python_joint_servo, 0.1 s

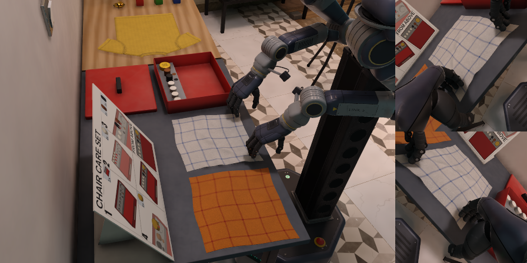R joints 1 -42 -22 126 -15 -55 1, 241 -89 807, -9 -3 -100, 96 28 -9, 59, tips 15 9 124, 21 84 125, 5 82 125, -12 85 121, -27 88 109. L joints -10 -43 -11 128 -8 -54 1, 235 115 808, -9 3 -100, -95 31 9, 59, tips 14 -9 124, 21 -82 125, 4 -84 126, -13 -85 121, -27 -87 109. Torso joints 615. Base. Camera 631 851 1633, -16 -71 -69, -98 20 3
right.servo_j([0.010, -0.728, -0.390, 2.194, -0.269, -0.952, 0.022])
right.gripper.move(0.059)
right.move_thumb(0.015, 0.009, 0.124)
right.move_index(0.021, 0.084, 0.125)
right.move_middle(0.005, 0.082, 0.125)
right.move_ring(-0.012, 0.085, 0.121)
right.move_little(-0.027, 0.088, 0.109)
left.servo_j([-0.169, -0.748, -0.194, 2.231, -0.140, -0.943, 0.010])
left.gripper.move(0.059)
left.move_thumb(0.014, -0.009, 0.124)
left.move_index(0.021, -0.082, 0.125)
left.move_middle(0.004, -0.084, 0.126)
left.move_ring(-0.013, -0.085, 0.121)
left.move_little(-0.027, -0.087, 0.109)
torso.move(0.615)
base.move(0.000, 0.000, 0.000)

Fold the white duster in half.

right.servo_j([0.022, -0.555, -0.390, 2.191, -0.186, -1.087, -0.031])
right.move_middle(0.004, 0.084, 0.125)
right.move_little(-0.027, 0.087, 0.110)
left.servo_j([-0.152, -0.596, -0.190, 2.231, -0.109, -1.057, -0.005])
left.gripper.move(0.060)
left.move_index(0.021, -0.085, 0.125)
